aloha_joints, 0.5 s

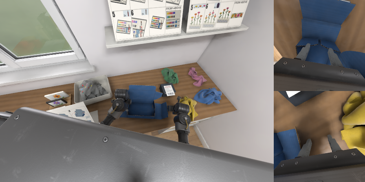R joints -1 -4 0 95 1 -74 -11, 471 -224 25, 34 6 -94, 16 -99 0, 55. L joints 1 2 -23 105 29 -103 90, 396 154 78, 3 -10 -99, 99 10 2, 61. Torso joints 926. Base. Head 12 58. Camera 114 13 807, 52 11 -85, 21 -98 0
[0.016, 0.027, -0.403, 1.837, 0.513, -1.805, 1.576, 0.56, -0.024, -0.070, 0.003, 1.655, 0.015, -1.287, -0.195, 0.50, 0.926, 0.000, 0.000, 0.000, 0.209, 1.012]

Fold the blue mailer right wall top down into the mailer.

[0.020, 0.010, -0.380, 1.803, 0.513, -1.795, 1.549, 0.57, -0.034, -0.054, -0.099, 1.668, 0.083, -1.279, -0.160, 0.56, 0.925, 0.000, 0.000, 0.000, 0.211, 1.009]
